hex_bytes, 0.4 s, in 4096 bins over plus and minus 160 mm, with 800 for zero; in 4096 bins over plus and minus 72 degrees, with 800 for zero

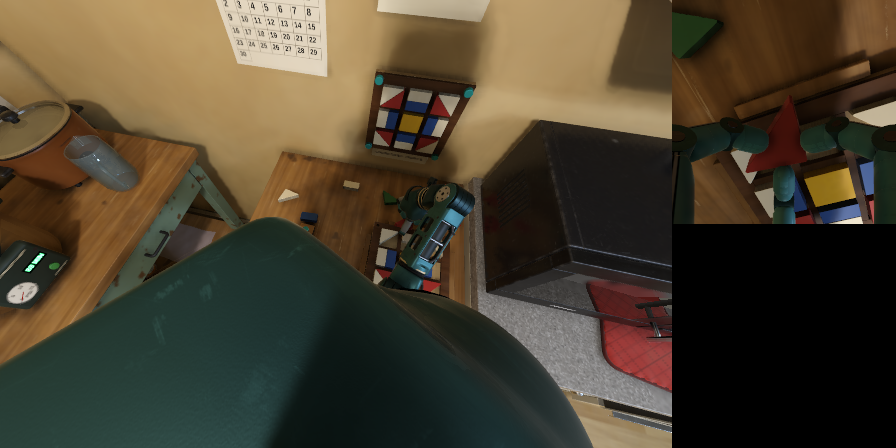R 232 670 353, 1 100 1, 45 1 -90, 30, tips 0 -23 136, 21 12 136, -20 12 136. Base. Head 54 62. Camera 742, 0 89 46, 100 0 0

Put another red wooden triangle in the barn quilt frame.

5728F88BD8037FC78EE53800800800800800800800800800800800800800800
